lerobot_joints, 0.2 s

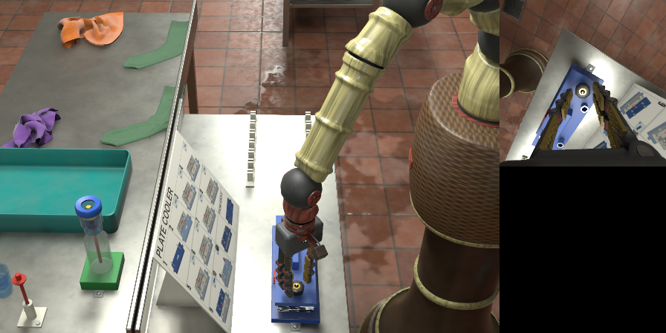R joints -44 39 30 79 0 32 98, 481 437 959, 0 0 -100, 81 59 0, 44. Torso joints 419. Base. Camera 467 1456 2160, 9 -76 -65, -99 -10 -1
{"j1.pos": -44.0, "j2.pos": 38.8, "j3.pos": 29.9, "j4.pos": 78.9, "j5.pos": 0.2, "j6.pos": 32.1, "j7.pos": 97.6, "grip.pos": 33, "t1.pos": 419.1, "forward.pos": 0.0, "left.pos": 0.0, "turn_left.pos": 0.0}

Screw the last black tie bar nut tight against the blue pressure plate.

{"j1.pos": -44.0, "j2.pos": 38.7, "j3.pos": 30.0, "j4.pos": 78.7, "j5.pos": 0.1, "j6.pos": 32.2, "j7.pos": 65.6, "grip.pos": 33, "t1.pos": 419.1, "forward.pos": -0.1, "left.pos": 0.1, "turn_left.pos": 0.0}
